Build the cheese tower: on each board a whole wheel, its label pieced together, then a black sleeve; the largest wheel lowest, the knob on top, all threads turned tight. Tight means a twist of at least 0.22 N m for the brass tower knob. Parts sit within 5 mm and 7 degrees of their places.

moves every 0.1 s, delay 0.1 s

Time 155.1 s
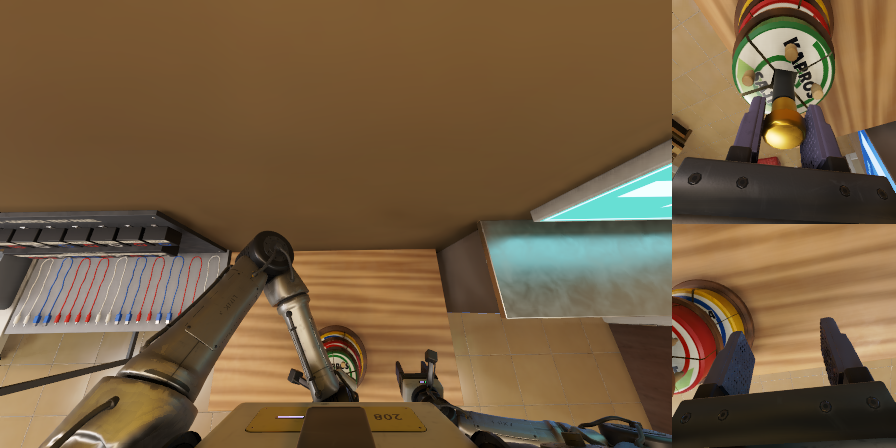C569 R557696211500592538600500500064e634624190 L502675206500600500573500569035e462626278 E500569

L500502501500554500500e499500501
L500502501500554500500e500499501
L500502501500554500500e501499501
L501502501500554500500e501499501
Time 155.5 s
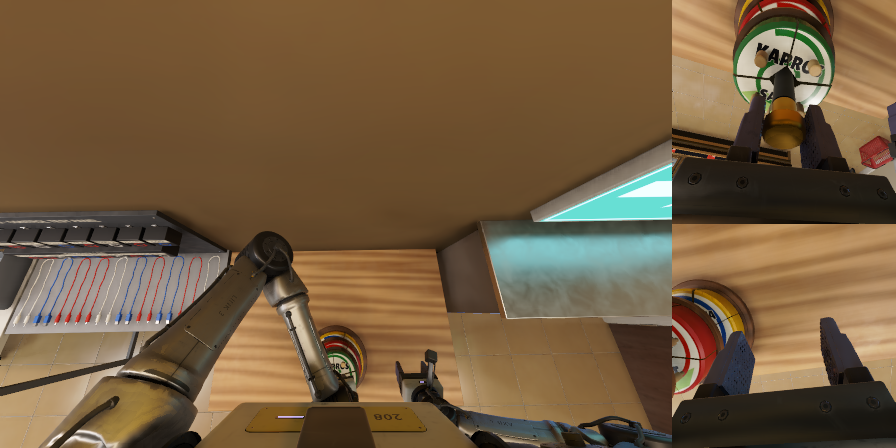C569 R557696211500592538600500500064e634624190 L502675206500600500600500507035e462626278 E500569

L501502502500553500500e501498501
L501502501500553500500e501498501
L501502501500554500500e501499501
L501502501500554500500e496504498
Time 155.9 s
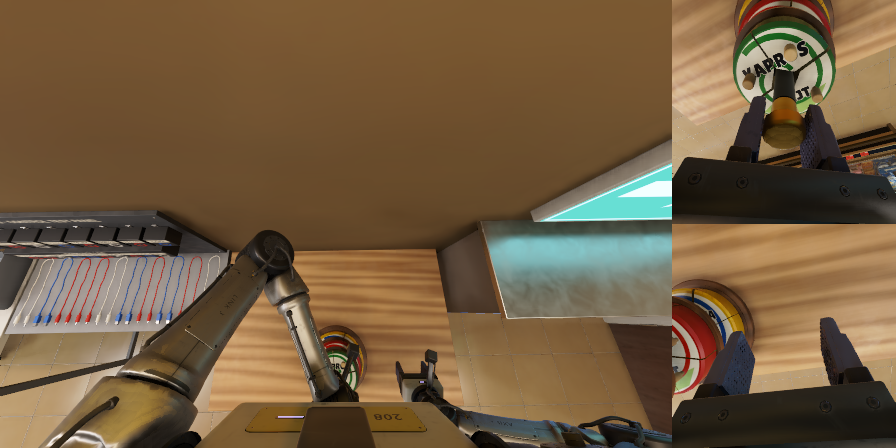C569 R557696211500592538600500500064e634624190 L502675206500600500576500434035e463625278 E500569

L501502501500554499500e495504498
L501502501500554499500e498502499
L502502501500554500500e500500500
L502502501500554500500e500499500
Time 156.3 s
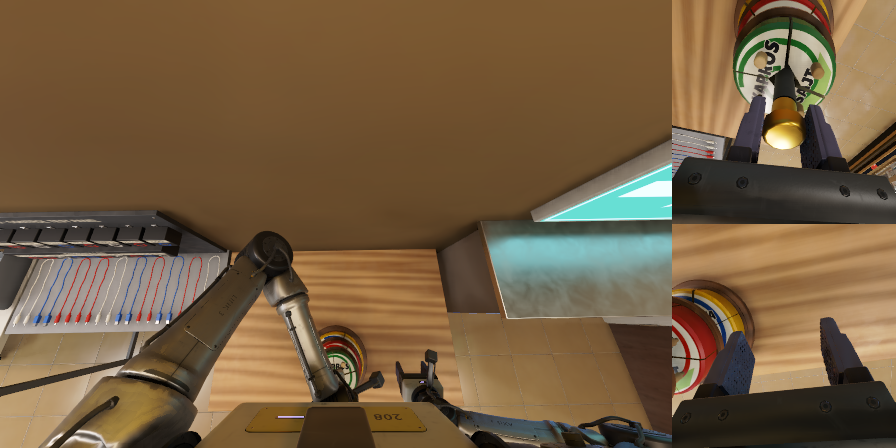C569 R557696211500592538600500500064e634624190 L502675207499600500497500400035e462626278 E500569

L502502501500550499500e506493504
L502502501500532499500
hold
hold
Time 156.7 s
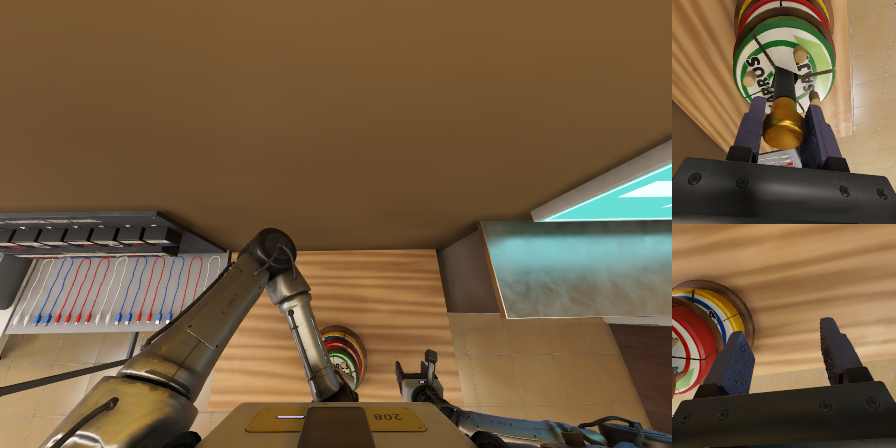C569 R557696211500592538600500500064e634624190 L502675207500600500451500413035e464624279 E500569

hold
L502502500500500500511
hold
hold
hold
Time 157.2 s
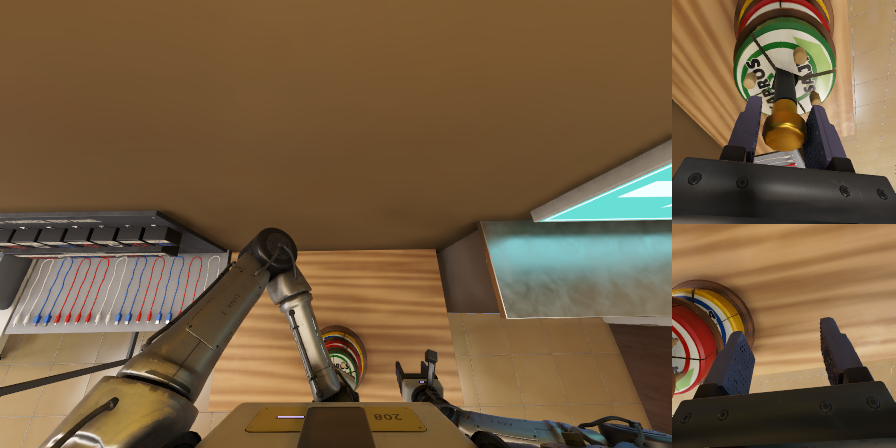C569 R557696211500592538600500500064e634624190 L502675207500600500451500413045e465624279 E500569

hold
hold
L500500500500489500500
L500500500500467500500e476522487
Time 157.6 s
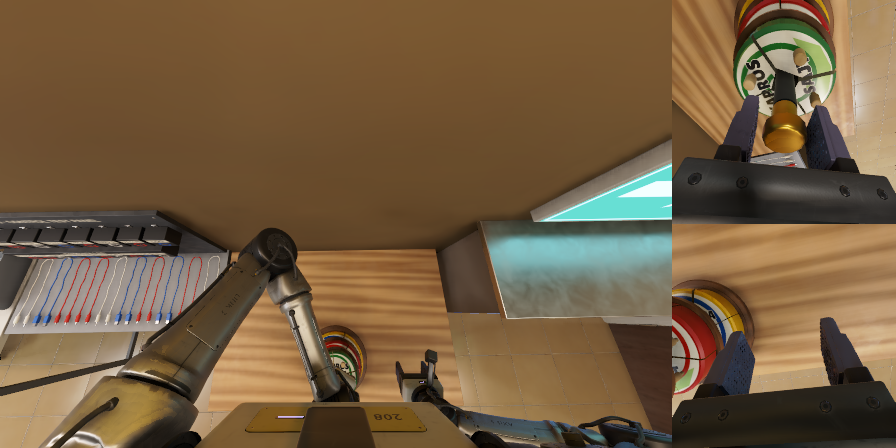C569 R557696211500592538600500500064e634624190 L502675207500600500453500412046e465624279 E500569

L500500500500451500500
L499501500500446500500e464534474
L500501500500446500500
L500500500500447500500
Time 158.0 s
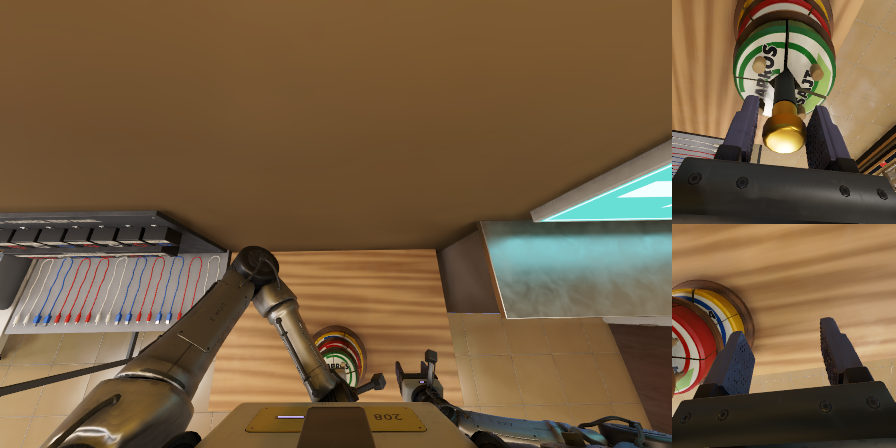C569 R557696211500592538600500500064e634624190 L502675207500600500521500402046e453635272 E500569

L500500500501447500500e472528464
L500500500501446500500
L500500499500446500500
L500500500500447500500
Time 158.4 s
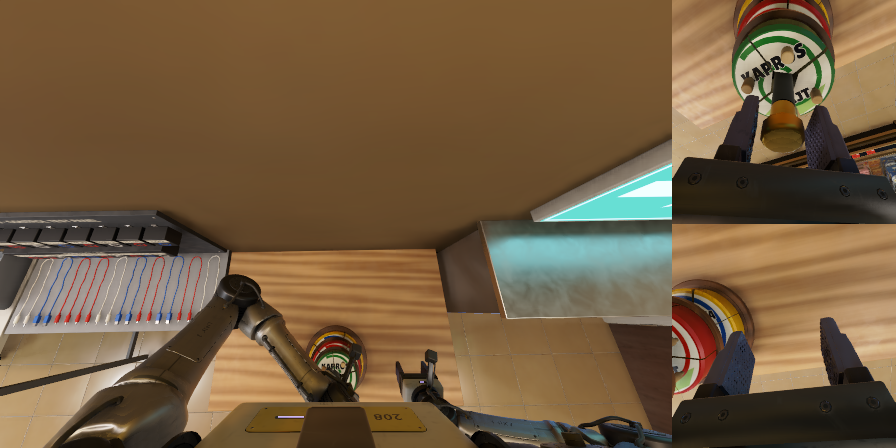C569 R557696211500592538600500500064e634624190 L502675207500600500585500447046e440647257 E500569

L500501500501446500500
L500500500501446500500
L500500500500446500500
L500500500500446500500e493507475
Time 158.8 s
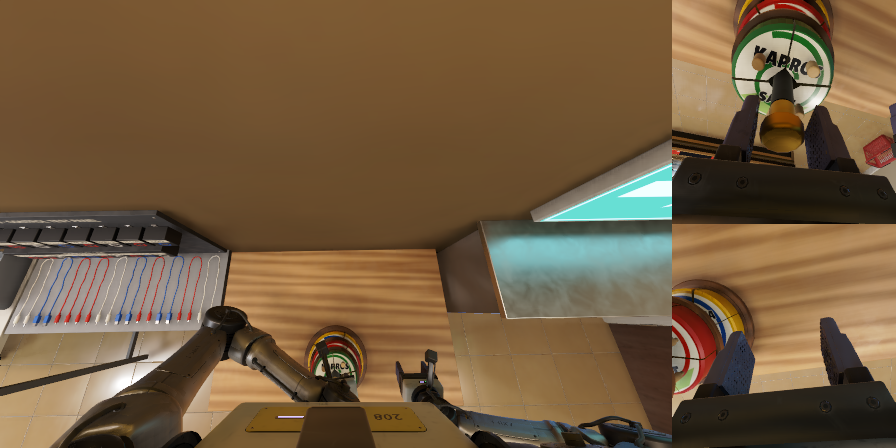C569 R557696211500592538600500500064e634624190 L502675207500600500594500534046e430656234 E500569

L500500499500447501500e499501495
L501500501501447500500e501499502
L500500500501446500500e500500501
L499500500500446500500e500500501
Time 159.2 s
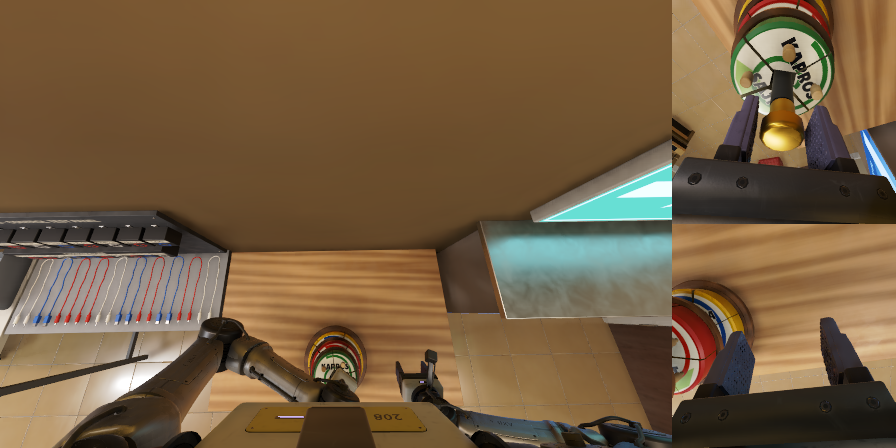C569 R557696211500592538600500500064e634624190 L502675207500600500541500591046e430657232 E500569

L500500500500446500500e500500501
L500500500500446500500e500500500
L500500500500446500500e500500500
L500500500500446500500e500500501
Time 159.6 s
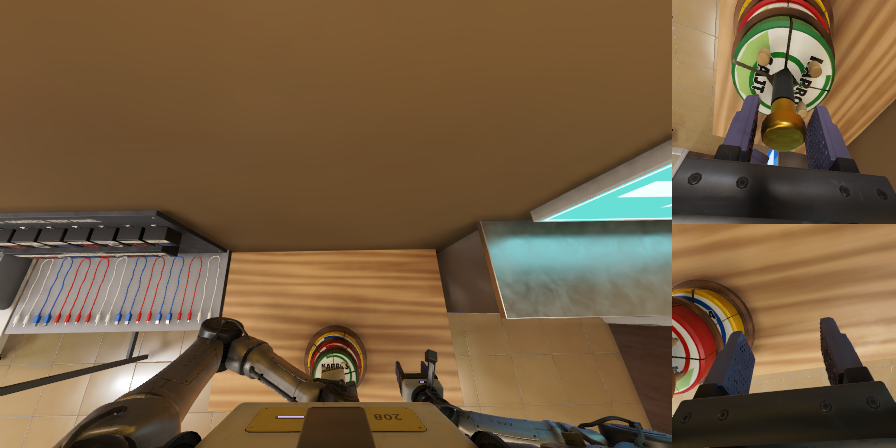C569 R557696211500592538600500500064e634624190 L502675207500600500473500596046e430657232 E500569

L500500500500446500500e500500501
L500500500500446500500e500500500
L500500500500446500500e500500500
L500500500500446500500e500500500
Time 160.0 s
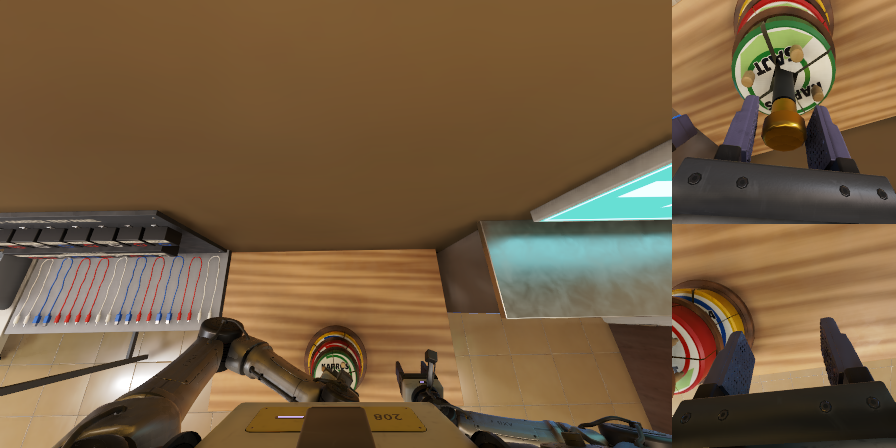C569 R557696211500592538600500500064e634624190 L502675207500600500412500548046e430657232 E500569

L500500500500458500500e500500501
L500500500500479500500
hold
hold
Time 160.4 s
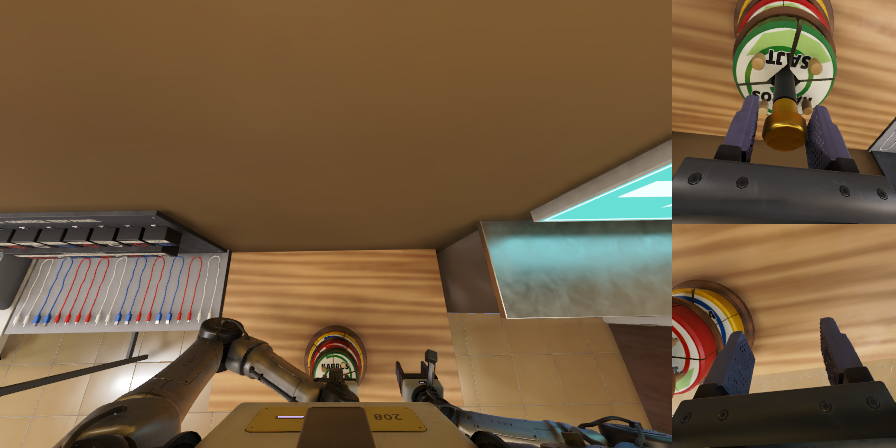C569 R557696211500592538600500500064e634624190 L502675207500600500400500501046e430657232 E500569

L500500500500500500460
L500500500500500500460
L500500500500500500460
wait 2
L500500500500501500460
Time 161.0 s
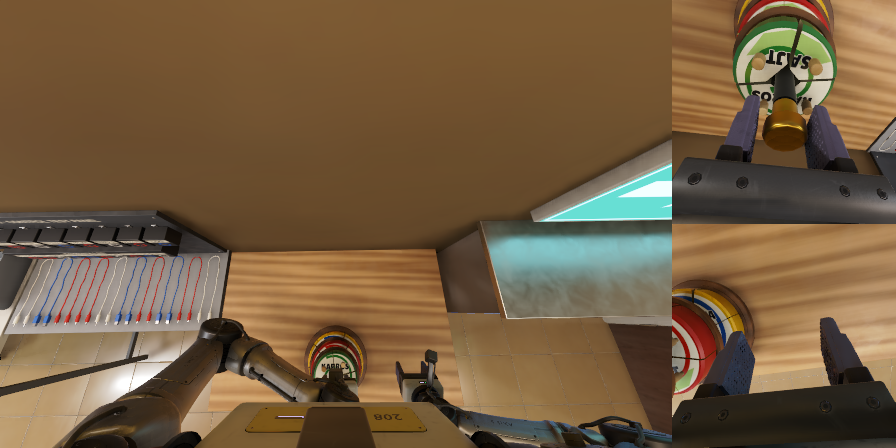C569 R557696211500592538600500500064e634624190 L502675207500600500400500501036e430657232 E500569

hold
hold
L501500500500511500500
L501500500500532500500e509491530
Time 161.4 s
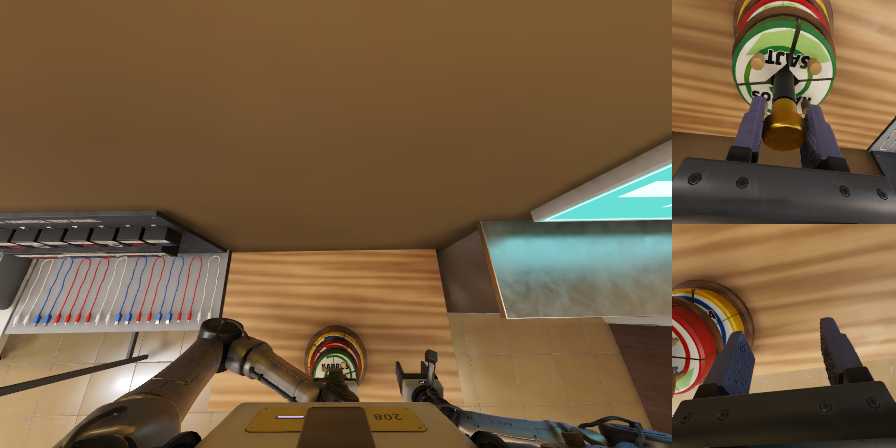C569 R557696211500592538600500500064e634624190 L502675207500600500400500503035e430657233 E500569

L501500500500548500500
L501500500500553500500e518483546
L501500500500553500500
L501500500500553500500e523478542
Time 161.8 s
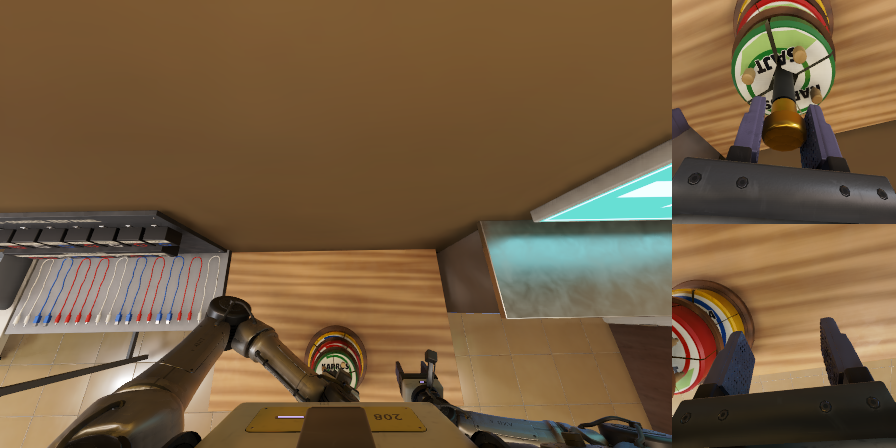C569 R557696211500592538600500500064e634624190 L502675207500600500424500565035e437650251 E500569

L500500500500553500500
L500500500499553500500
L500500500499554500500e530472536
L500500500499553500500
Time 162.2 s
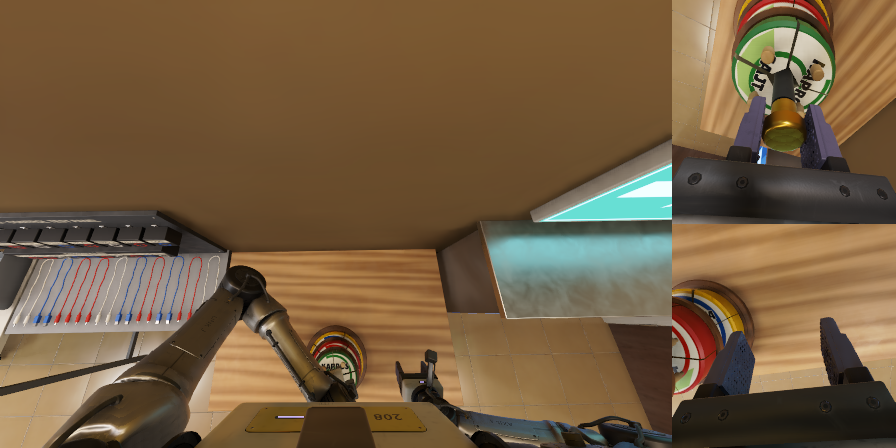C569 R557696211500592538600500500064e634625190 L502676207500600500492500600035e448639267 E500569

L500500501500553500500
L500500501500553500500
L500500501500553500500e526473518
L500500501500553500500e514486509
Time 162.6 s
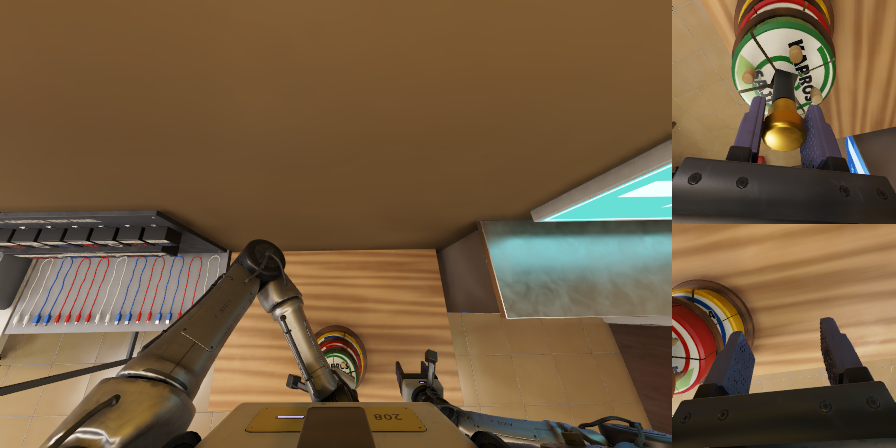C569 R557696211500592538600500500064e634624190 L502675206500600500564500577035e461627277 E500569

L500500501500553500500e504495503
L500500502500554500500e501498501
L501500502500553500500e500498501
L501500502500553500500e501499501
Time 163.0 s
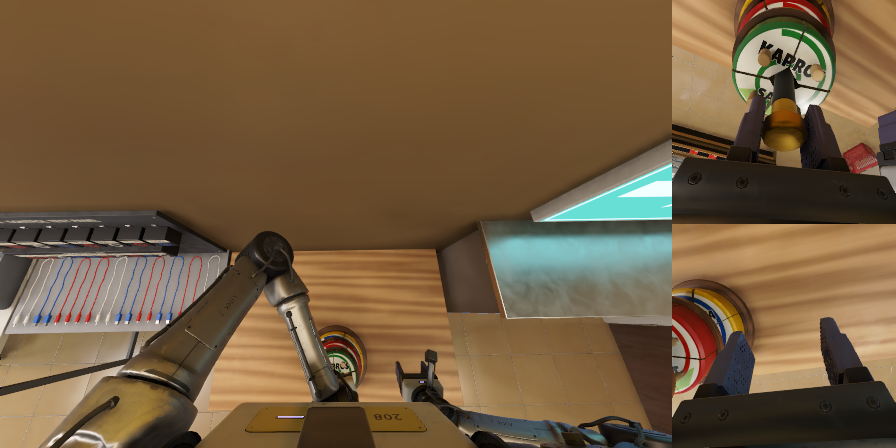C569 R557696211500592538600500500064e634624190 L502675206500600500600500509035e462626278 E500569

L501499502500553500500e501499501
L501499502500553500500e501499501
L501499502500554500500e499500500
L502499502500553500500e497502498
